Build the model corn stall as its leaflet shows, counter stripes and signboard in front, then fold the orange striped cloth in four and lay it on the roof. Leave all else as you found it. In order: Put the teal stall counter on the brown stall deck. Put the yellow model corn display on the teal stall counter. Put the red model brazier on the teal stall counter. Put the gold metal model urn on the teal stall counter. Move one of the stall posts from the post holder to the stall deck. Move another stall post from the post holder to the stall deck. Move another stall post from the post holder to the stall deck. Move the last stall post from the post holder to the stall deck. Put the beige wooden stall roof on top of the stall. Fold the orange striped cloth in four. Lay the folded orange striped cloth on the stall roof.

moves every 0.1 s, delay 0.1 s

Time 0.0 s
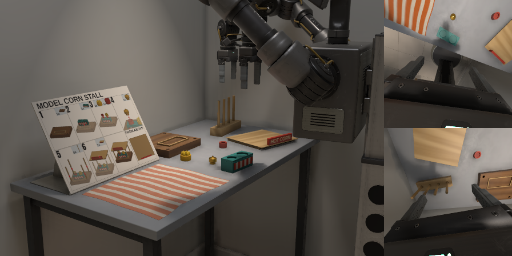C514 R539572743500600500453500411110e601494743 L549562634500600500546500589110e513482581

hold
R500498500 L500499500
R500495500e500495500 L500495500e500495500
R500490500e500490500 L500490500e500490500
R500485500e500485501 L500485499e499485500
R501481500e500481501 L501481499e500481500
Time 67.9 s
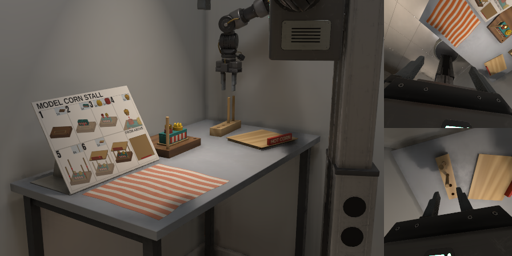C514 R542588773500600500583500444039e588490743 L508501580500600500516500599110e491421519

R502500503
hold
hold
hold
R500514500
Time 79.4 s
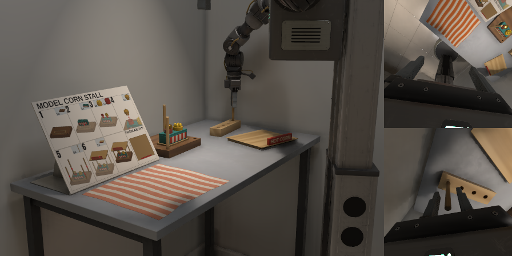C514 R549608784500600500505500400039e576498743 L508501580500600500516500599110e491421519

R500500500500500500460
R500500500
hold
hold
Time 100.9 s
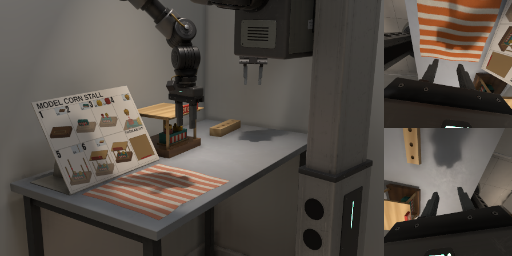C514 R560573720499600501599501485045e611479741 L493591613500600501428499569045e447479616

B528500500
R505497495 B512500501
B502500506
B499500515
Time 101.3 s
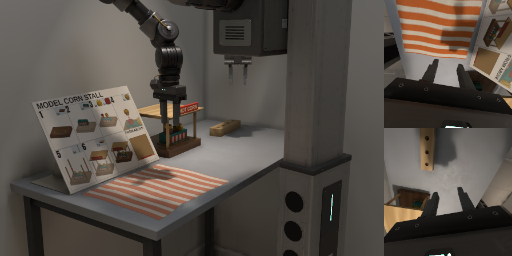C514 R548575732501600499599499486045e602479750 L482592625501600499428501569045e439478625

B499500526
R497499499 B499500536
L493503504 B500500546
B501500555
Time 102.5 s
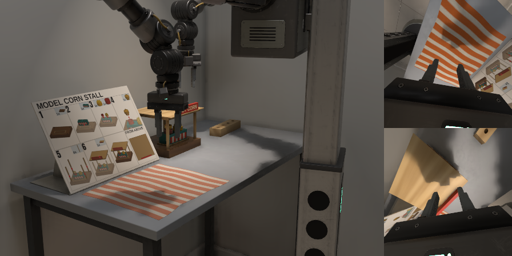C514 R491574705500600500594500533045e528479746 L482592579500600500404500528045e442479559

L502499498 B500500579
B500500577
B500500571
B500500565
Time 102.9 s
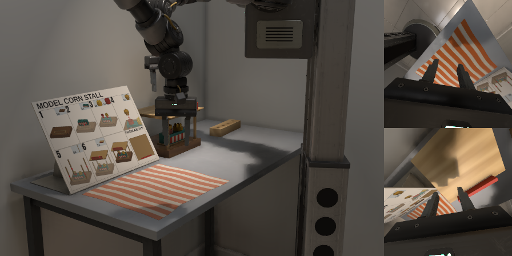C514 R469574682500600500584500554045e494479731 L490592558500600500400500504045e455479529

B500500559
B500500551
R502499500 B500500542
B500500534
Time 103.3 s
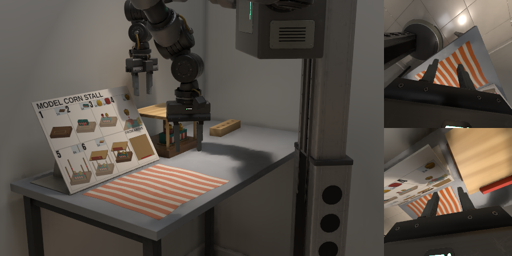C514 R455574663500600500573500568045e471479715 L498592544500600500401500486045e469479509

R500500502 B500500524
L499500502 B500500514
R500500502
R501500502
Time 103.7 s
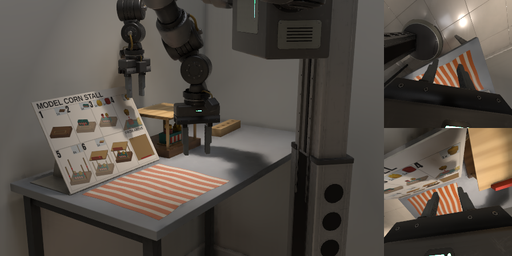C514 R450574653500600500567500574045e463479707 L502592538500600500402500479045e476479502

R501500501
hold
hold
hold
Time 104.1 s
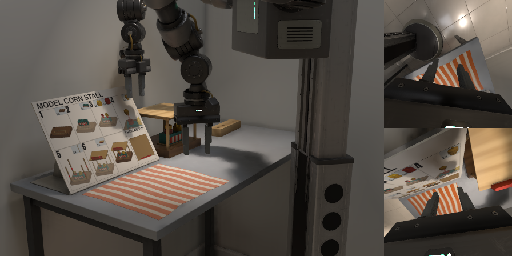C514 R451574654500600500567500574045e463479707 L502592539500600500402500479045e476479502

R499505490500499500500 L500498502500496500500e501504496
R498512480 L499499507500492500500e500508498
R497524469500498500500 L497509516500487500500e497524504
R496536464 L495521525500484500500e496540510
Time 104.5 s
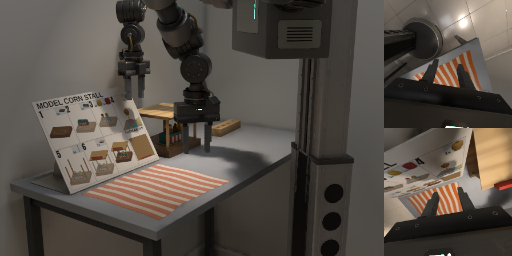C514 R450576650500600500567500575045e461481703 L502591540500600500404500473045e476480501

R495543460500498500500 L495529532500482500500e498554514
R495543461 L494531533500482500500e500551518
R496544461500498500500 L495534533500482500500
R496542461500498501500 L495532532500482501500
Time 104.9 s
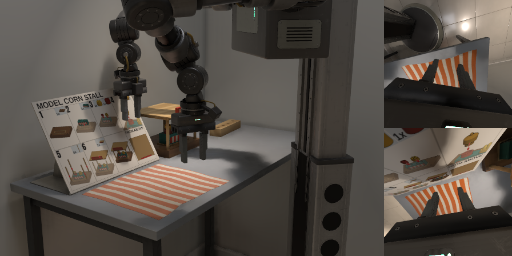C514 R448592634501600500565499576045e454492687 L500602551501600500413501451045e475499506

R497543460500498501500 L496534534500483501500
R496543461499498501500 L496534533500484501500
R496540466 L496530525500486500500
R497534472500499501500 L497522516501488500500
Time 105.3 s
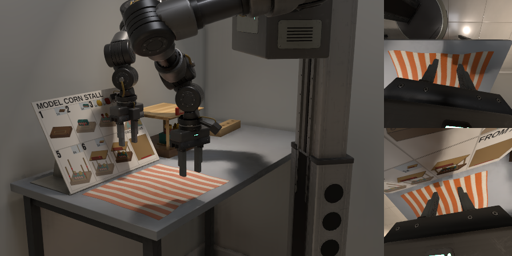C514 R447610618501600500563499578045e452506668 L498616565500600499427500431045e475513518

R498525481500499501500 L499514508501491501500
R499518489 L500509503500494501500
R499511496 L500505501500497500500
R500507498 L501503501500498500500
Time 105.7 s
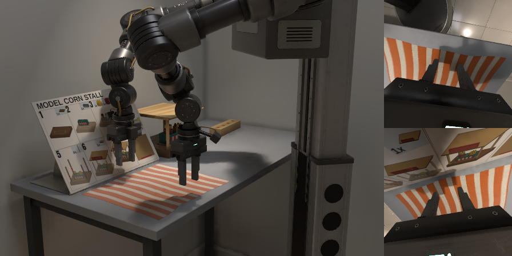C514 R446621610500600500562500579045e454515658 L497623569500600500438500422045e477520522

R500504500
R500502500500499500500
hold
R500499500
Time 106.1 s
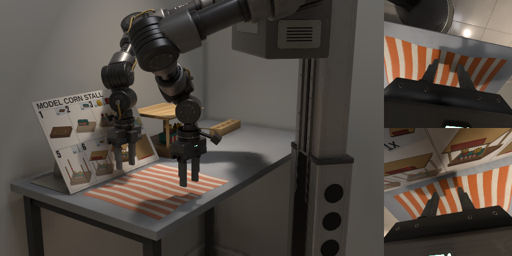C514 R446624609500600500561500579045e455517657 L497624570500600500439500421045e478521522

hold
hold
R501511499e502505495 L499511500e505511496
R502522498500501500500e505512491 L498522500e510523493
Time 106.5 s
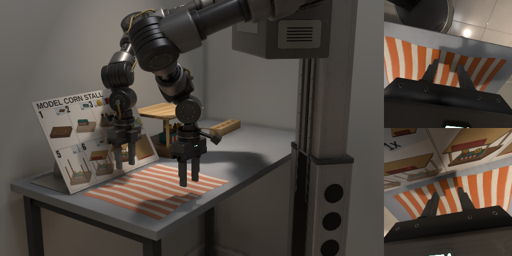C514 R446624609500600500561500579045e455517657 L497624570500600500439500421045e478521522

R502524497 L499524499e511523494
R501518498 L499518499
R500512499 L500512500
R501508501 L501507501
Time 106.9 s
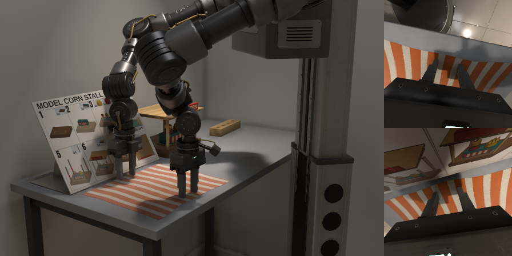C514 R446633608500600500562500579045e457522653 L497633569500600500439500421045e481528520

L500503500
R500501500 L500501500
hold
hold
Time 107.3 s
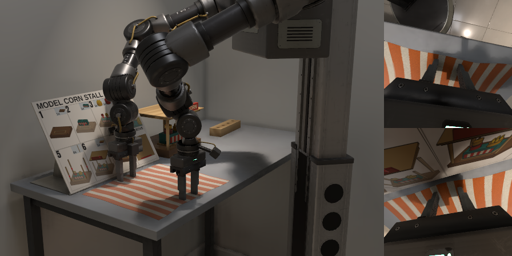C514 R446634609500600500562500579045e457523653 L497634569500600500439500421045e482530520

R501501499 L499502501
hold
R501502499 L499502501
hold
R501502499500500500490 L499502500500500500490
R501502499500500500490 L499502500500500500490
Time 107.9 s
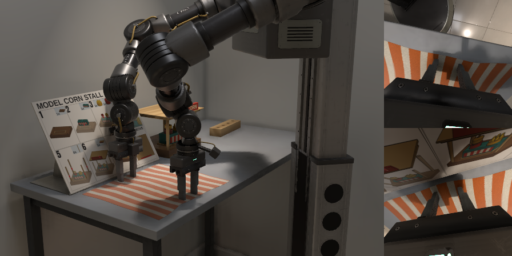C514 R447634608500600500562500579045e457523653 L497634570500600500439500421045e482530520

R500502499500500499490 L499502500500500500490
R500502500500500499490 L500502500500500500490
R500502500500500500490 L500502500500500500490
R500502500500500500490 L500502500500500500490
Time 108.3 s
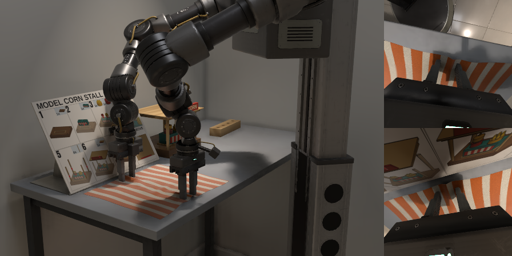C514 R447634608500600500562500579035e457523653 L496634570500600500439500421035e482530521

R500502501500500500490 L500502500500500500490
R500502501500500500490 L500502500500500500490
R500502500500500500491 L500502500500500500490
R500502500500500499492 L500502500500500500492
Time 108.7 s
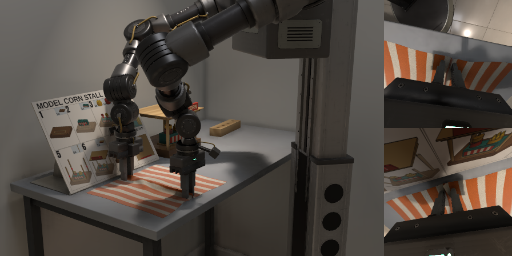C514 R447634608499600500562500579015e457523653 L496634570500600500439500421016e482530521

R500502500500500499495 L500502499500500500495
hold
hold
hold
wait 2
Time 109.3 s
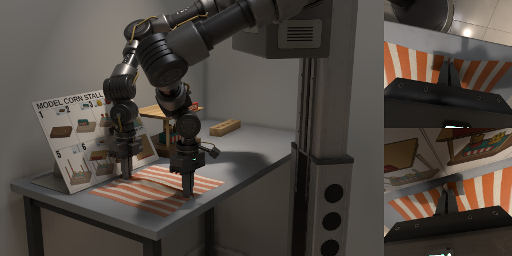C514 R447634608500600500562500579003e457523653 L496634570500600500439500421003e482530520

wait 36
R499490499 L499491499
R497478496 L497478496
R490465488 L490465489500500500495
R485460480 L485460481
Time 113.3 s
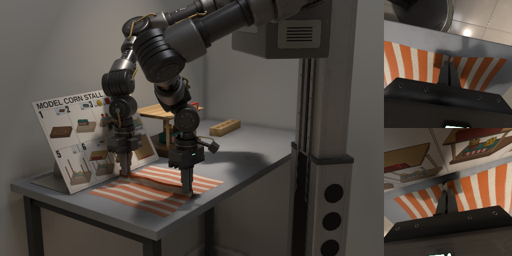C514 R446628607500600500562500579002e456521654 L495628569500600500439500421002e481527519

R479459471 L478459472
R476462466 L475463467
R474464465 L473464465
R474465466 L474465466
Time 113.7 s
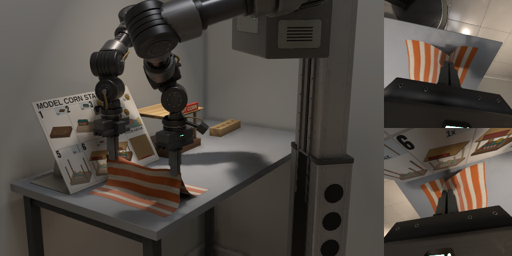C514 R437612595500600500562500579002e454511646 L486612557500600500439500421002e477512508

R474464467 L475464467e504461466
R476462467 L476462467e506460469
R481458471 L481458471500500500500e508459471
R487457476 L487457476
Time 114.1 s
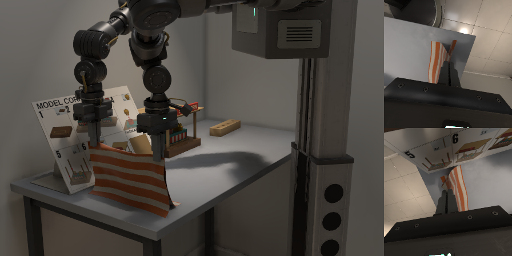C514 R427596582501600500562500579002e455502630 L476596543500600500439500421002e479496493

R494464485 L494465485
R501478494 L500478494
R507499506 L507499505
R510515514 L511515514
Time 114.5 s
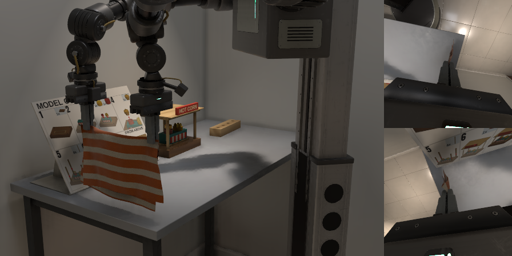C514 R425584576500600500562500579002e457493623 L474584538500600500439500421002e482484486

R515522521e491509528 L515522521
R518520525 L518520526
R521518527 L521518527
R521517526 L521517527
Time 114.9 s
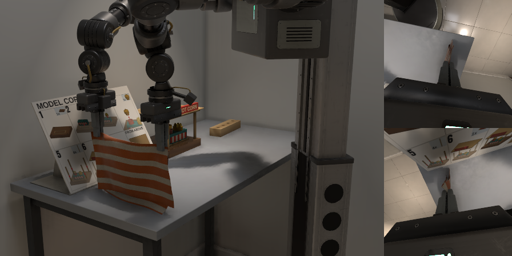C514 R431592585500600500562500579002e454496634 L481592547500600500439500421002e479491493

R522521527 L522521526
R520526526 L520525525
R519529525 L519528524
R519530524 L519530524e498528530
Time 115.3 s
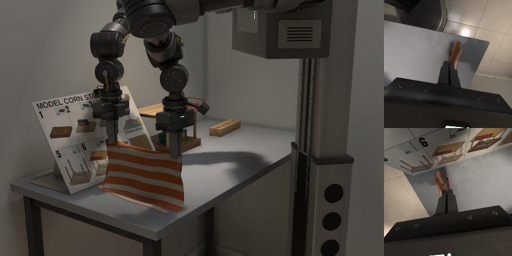C514 R440601596500600500562500579002e452502646 L489601557500600500439500421002e476501504

R519529524 L519529524
R520529525 L519529525
R520529525 L519529525
R519529524 L519529524
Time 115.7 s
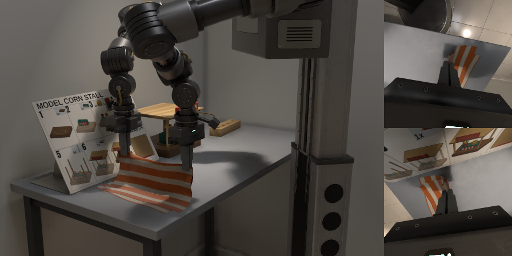C514 R449615607500600500562500579002e453512658 L498615569500600500439500421002e476516519

R518529524e505517519 L519529524
R519528524e506516518 L519527523
R517524521e506515517 L517524521
R515520519e506513516 L515520519
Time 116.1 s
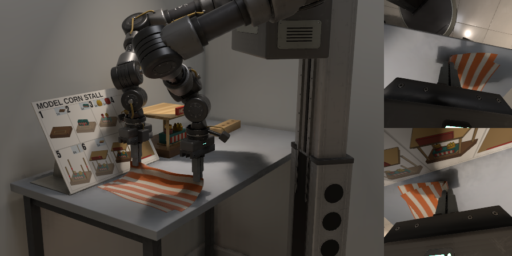C514 R455625616500600500562500579002e455518663 L505625577500600500439500421002e479525528

R512515515 L512515516
R509511512 L509511512e509515509
R507508508 L506508507e509515502
R504505505 L505505504e507513499
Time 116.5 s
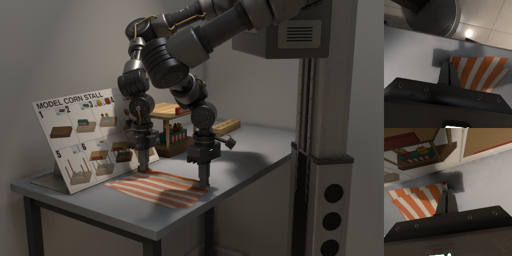C514 R460631621500600500562500579002e457522669 L509631583500600500438500421002e483533535

R502502502 L502502502e504507499
hold
hold
hold
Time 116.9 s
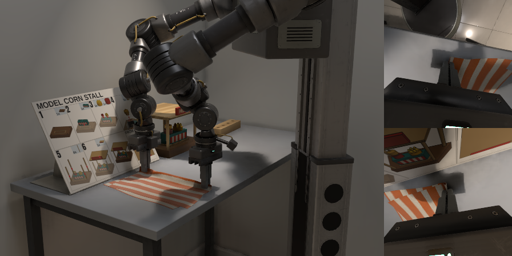C514 R461632622500600500562500579002e458523670 L510632584500600500439500421002e485536534

hold
R500500500500500500530
hold
hold
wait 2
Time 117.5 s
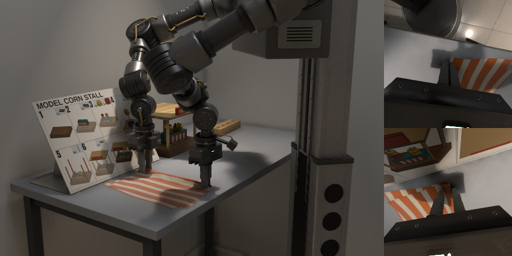C514 R461632622500600500562500579027e458523670 L510632584500600500439500421002e485536534

hold
R501493501500500500504
R502482502
R498475495
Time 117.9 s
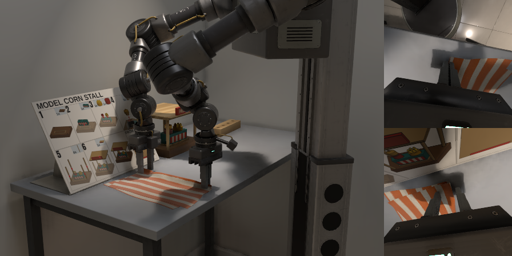C514 R461631623500600500562500579036e457522670 L510632584500600500439500421002e485536534

R490477482
R482486469
R475496459
R473502455
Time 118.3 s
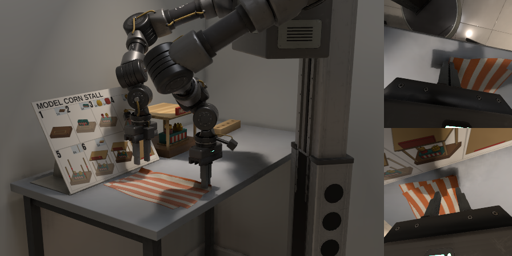C514 R457623617500600500562500579036e455517666 L510632584500600500439500421002e485536534

R474505456
R479509464
R487516476
R493519488
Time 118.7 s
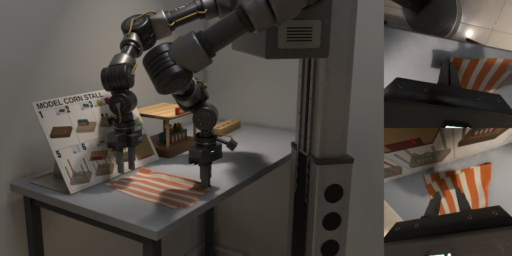C514 R447625599501600500562499579036e456519647 L510632584500600500439500421002e485536534

R497518496
R499514499
R500510500
R500505500
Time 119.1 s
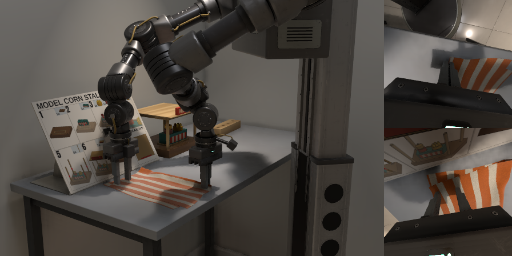C514 R445632596501600500562499579036e459524641 L510632584500600500439500421002e485536534

R500502500
hold
hold
R499500501
R498501501
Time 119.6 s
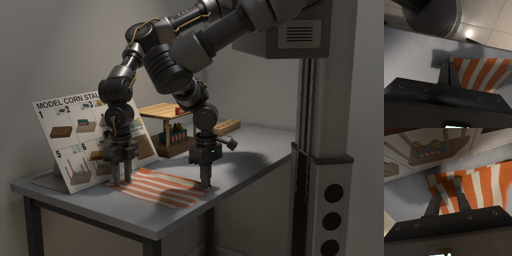C514 R445633596500600500562500579036e460525641 L510632584500600500439500421002e485536534

hold
hold
R500501500500500500490
R500501500500500500490
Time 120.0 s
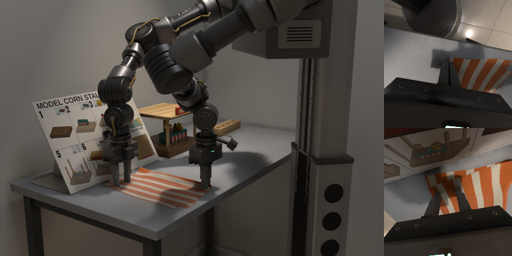C514 R444634596500600500562500579036e460525641 L510632584500600500439500421002e485536534

R500501500500500500490
R501501501500500500490
R501501501500500500490
R501501501500500500490
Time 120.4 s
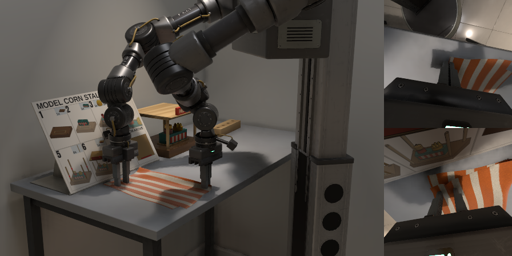C514 R444634596500600500562500579019e460525641 L510632584500600500439500421002e485536534

R500501500500500500492
R500501500500500500492
R500501500500500500492
hold
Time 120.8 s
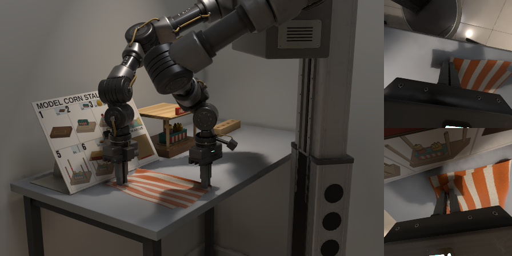C514 R444634596500600499562501579007e460525641 L510632584500600500439500421002e485536534

hold
R501501501500500499495
hold
hold
hold
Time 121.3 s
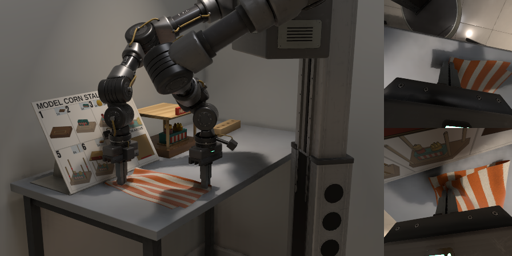C514 R444634596500600499562501579001e460525642 L510632584500600500439500421002e485536534

hold
hold
R496496504e497493501
R492492508
R489493509
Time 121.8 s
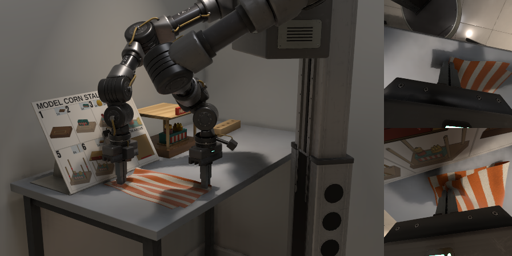C514 R443633597500600499562500579001e459525642 L510632584500600500439500421002e485536534

R492499509
R493501507
R495501504
R497501502
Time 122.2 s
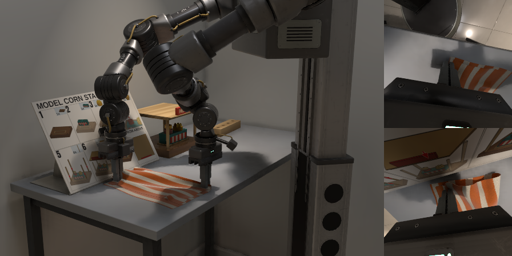C514 R440632600501600499562500579001e458523644 L510632584500600500439500421002e485536534

hold
hold
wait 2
L501500500500500499530
hold
